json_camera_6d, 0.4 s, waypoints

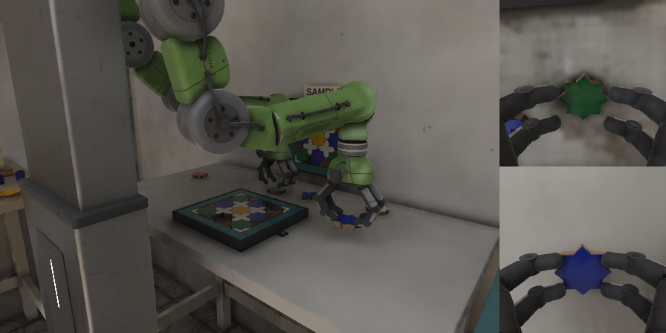R 216 121 726, 2 97 25, -81 -13 58, 37, tips 18 -27 131, 18 26 130, -18 26 130, -18 -26 130. L 89 63 1092, 1 97 25, -66 -18 73, 47, tips 18 32 131, 18 -31 130, -18 -31 131, -18 31 130. Base. Camera 362, -1 -97 -25
{"right": {"position": [0.216, 0.121, 0.726], "rotation": [-0.591, 0.207, -0.780, -0.807, -0.133, 0.576], "gripper": 0.037, "thumb": [0.018, -0.027, 0.131], "index": [0.018, 0.026, 0.130], "middle": [-0.018, 0.026, 0.130], "ring": [-0.018, -0.026, 0.130]}, "left": {"position": [0.089, 0.063, 1.092], "rotation": [-0.751, 0.170, -0.637, -0.660, -0.183, 0.729], "gripper": 0.047, "thumb": [0.018, 0.032, 0.131], "index": [0.018, -0.031, 0.130], "middle": [-0.018, -0.031, 0.131], "ring": [-0.018, 0.031, 0.130]}, "base": [0.000, 0.000, 0.000]}

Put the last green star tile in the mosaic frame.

{"right": {"position": [0.127, 0.107, 0.781], "rotation": [-0.628, 0.202, -0.752, -0.778, -0.155, 0.608], "gripper": 0.023, "thumb": [0.018, -0.017, 0.126], "index": [0.018, 0.010, 0.123], "middle": [-0.018, 0.010, 0.123], "ring": [-0.018, -0.011, 0.123]}, "left": {"position": [0.089, 0.063, 1.091], "rotation": [-0.751, 0.171, -0.638, -0.660, -0.184, 0.728], "gripper": 0.047, "thumb": [0.018, 0.032, 0.131], "index": [0.018, -0.031, 0.130], "middle": [-0.018, -0.031, 0.131], "ring": [-0.018, 0.031, 0.130]}, "base": [0.000, 0.000, 0.000]}
